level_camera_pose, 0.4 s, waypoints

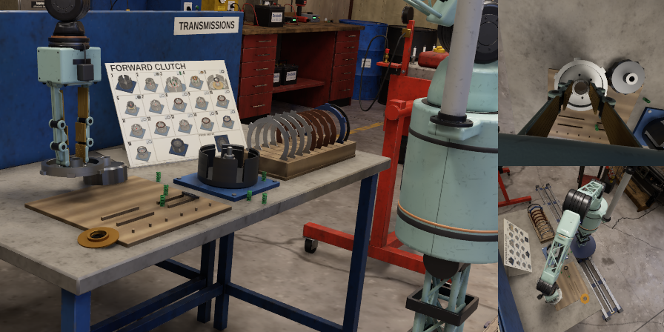R -371 436 1570, 6 100 -7, 57 2 82, 44. Camera 535, 2 27 96, 100 -8 0
R407609642506600493557502582044

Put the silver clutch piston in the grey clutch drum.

R440601660504600497549501587035
